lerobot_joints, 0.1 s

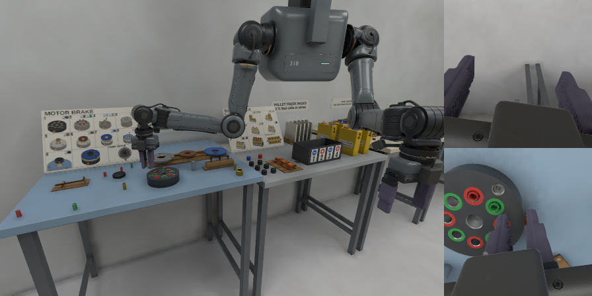R joints 7 6 95 98 -29 -105 -54, 74 -665 910, 0 0 -100, -23 -97 0, 20. L joints 26 -10 -26 75 13 -102 14, 534 26 945, 0 0 -100, 0 -100 0, 94. Torso joints 552. Base. Camera 905 -497 1238, -94 16 -31, 17 99 0
{"right_j1.pos": 6.6, "right_j2.pos": 6.3, "right_j3.pos": 95.5, "right_j4.pos": 97.9, "right_j5.pos": -28.9, "right_j6.pos": -105.0, "right_j7.pos": -54.1, "right_grip.pos": 21, "left_j1.pos": 25.5, "left_j2.pos": -9.8, "left_j3.pos": -25.8, "left_j4.pos": 75.0, "left_j5.pos": 13.4, "left_j6.pos": -102.3, "left_j7.pos": 14.2, "left_grip.pos": 100, "t1.pos": 552.2, "forward.pos": 0.0, "left.pos": 0.0, "turn_left.pos": 0.0}

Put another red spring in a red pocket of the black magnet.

{"right_j1.pos": 4.5, "right_j2.pos": 13.0, "right_j3.pos": 98.5, "right_j4.pos": 89.8, "right_j5.pos": -28.6, "right_j6.pos": -103.3, "right_j7.pos": -57.1, "right_grip.pos": 36, "left_j1.pos": 25.6, "left_j2.pos": -9.8, "left_j3.pos": -25.8, "left_j4.pos": 74.9, "left_j5.pos": 13.4, "left_j6.pos": -102.4, "left_j7.pos": 14.2, "left_grip.pos": 100, "t1.pos": 552.2, "forward.pos": 0.0, "left.pos": 0.0, "turn_left.pos": 0.0}
